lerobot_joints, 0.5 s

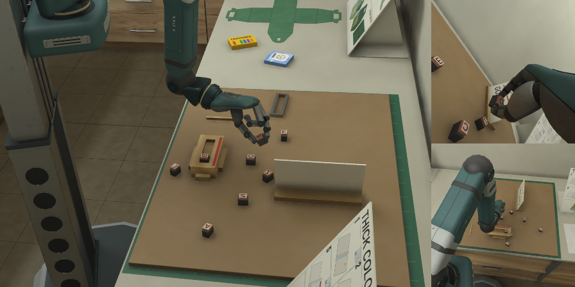R joints 35 64 122 -77 -18, 492 -301 105, 35 -47 -81, 82 -27 51, 10, tips 16 30 124, 15 65 125, 6 45 64. Torso joints 841. Base. Camera 282 -1461 960, 7 80 -59, 99 -13 -6
{"j1.pos": 35.3, "j2.pos": 64.5, "j3.pos": 122.0, "j4.pos": -76.7, "j5.pos": -18.0, "grip.pos": 10, "thumb_x.pos": 15.7, "thumb_y.pos": 30.2, "thumb_z.pos": 124.2, "index_x.pos": 15.0, "index_y.pos": 64.6, "index_z.pos": 125.2, "middle_x.pos": 6.2, "middle_y.pos": 44.8, "middle_z.pos": 63.7, "t1.pos": 840.9, "forward.pos": 0.0, "left.pos": 0.0, "turn_left.pos": 0.0}

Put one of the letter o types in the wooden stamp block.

{"j1.pos": 41.1, "j2.pos": 57.1, "j3.pos": 137.7, "j4.pos": -69.9, "j5.pos": -20.9, "grip.pos": 0, "thumb_x.pos": 16.0, "thumb_y.pos": 40.4, "thumb_z.pos": 121.1, "index_x.pos": 16.2, "index_y.pos": 54.5, "index_z.pos": 122.6, "middle_x.pos": 6.1, "middle_y.pos": 44.9, "middle_z.pos": 63.6, "t1.pos": 840.8, "forward.pos": 0.0, "left.pos": 0.0, "turn_left.pos": 0.0}
